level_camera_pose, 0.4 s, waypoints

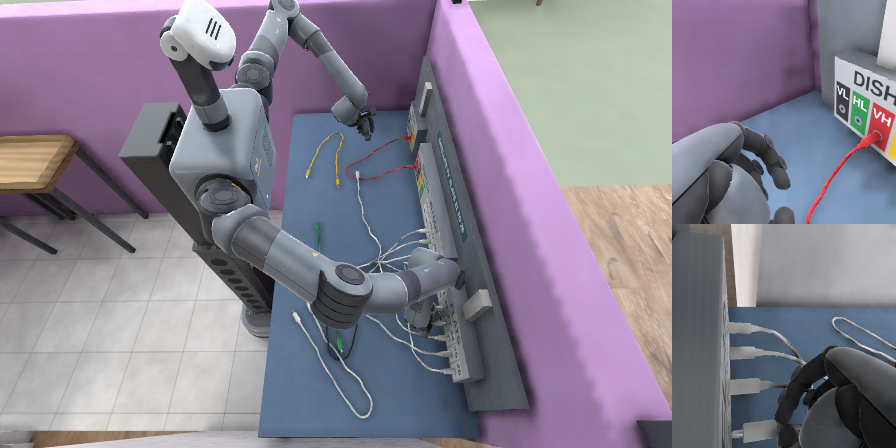R 234 920 226, 40 92 -6, -54 18 -83, 0, tips 15 36 108, 24 51 109, 6 45 64, -14 43 56. L 103 847 944, 38 91 -13, -11 -9 -99, 6, tips 17 -30 107, 25 -62 109, 6 -44 75, -13 -40 66. Base. Camera 984, -3 85 53, 100 4 0
R558730306540592494446518417000t500500500i500500500m500500500r500500500 L526712486538591487489491401006t500500500i500500500m500500500r500500500 B500500500

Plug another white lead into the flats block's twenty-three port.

R560729307543590493447519417000t504510495i500491495r500499500 Lt500500501
